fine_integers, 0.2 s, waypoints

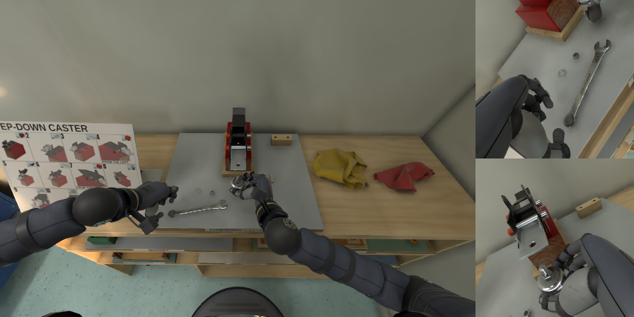R 449 -4 107, 48 72 -50, 83 -56 0, 25, tips 15 18 124, 15 72 126, 6 45 63, -10 42 56, -22 42 51. L 383 211 68, 0 0 -100, -90 43 0, 20, tips 17 -23 107, 17 -71 108, 7 -44 74, -10 -40 66, -22 -39 60. Base. Head 0 50. Camera 127 0 607, 64 0 -77, 0 -100 0
44905,-384,10678,-20990,-11197,-12057,2491,1474,1850,12426,1523,7209,12551,618,4474,6303,-1003,4239,5603,-2193,4197,5066,38344,21133,6769,16726,-26582,-41,1986,1733,-2269,10679,1689,-7138,10790,658,-4371,7387,-982,-4009,6591,-2153,-3865,5951,0,0,0,-5,8721

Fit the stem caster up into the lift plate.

47414,-603,11775,-20956,-11178,-12092,1010,1635,3652,12069,1765,5256,12058,619,4481,6304,-955,4114,5713,-2157,4199,5052,38412,21158,6749,16725,-26581,-41,2012,1696,-2166,10677,1646,-7244,10745,658,-4374,7475,-1005,-3971,6526,-2135,-3861,5957,2,1,4,-28,8721
